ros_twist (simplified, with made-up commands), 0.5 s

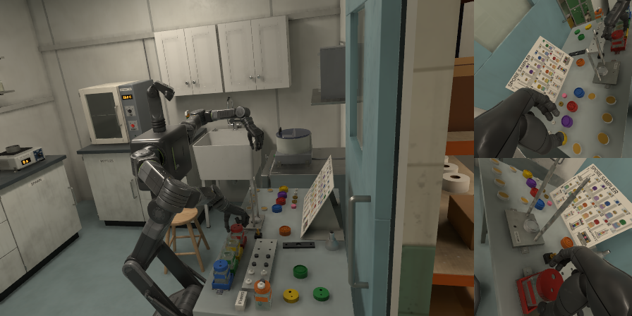R 337 -104 94, 0 -1 -100, 74 67 -1, 64, tips 15 7 124, 24 86 125, 6 86 125, -10 40 65, -22 39 57. L 350 416 303, 0 0 -100, -77 64 0, 27, tips 15 -26 125, 24 -67 125, 6 -68 125, -10 -40 66, -21 -39 60. Base. Camera 720 -1376 867, -25 92 -32, 97 23 -10

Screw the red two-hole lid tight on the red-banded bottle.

right_twist: {linear: {x: 0.000, y: 0.001, z: 0.000}, angular: {x: 0.01, y: 0.00, z: 0.85}}
right_gripper: {position: 0.064}
right_thumb: {thumb_x: 0.000, thumb_y: 0.000, thumb_z: 0.000}
right_index: {index_x: 0.000, index_y: 0.000, index_z: 0.000}
right_middle: {middle_x: 0.000, middle_y: 0.000, middle_z: 0.000}
right_ring: {ring_x: 0.000, ring_y: 0.000, ring_z: 0.000}
right_little: {little_x: 0.001, little_y: 0.000, little_z: 0.002}
left_twist: {linear: {x: 0.001, y: 0.002, z: -0.001}, angular: {x: 0.00, y: 0.00, z: 0.00}}
left_gripper: {position: 0.027}
left_thumb: {thumb_x: 0.000, thumb_y: 0.000, thumb_z: 0.000}
left_index: {index_x: 0.000, index_y: 0.000, index_z: 0.000}
left_middle: {middle_x: 0.000, middle_y: 0.000, middle_z: 0.000}
left_ring: {ring_x: 0.000, ring_y: 0.000, ring_z: 0.000}
left_little: {little_x: 0.000, little_y: 0.000, little_z: 0.000}
cmd_vel: {linear: {x: 0.000, y: 0.000}, angular: {z: 0.000}}
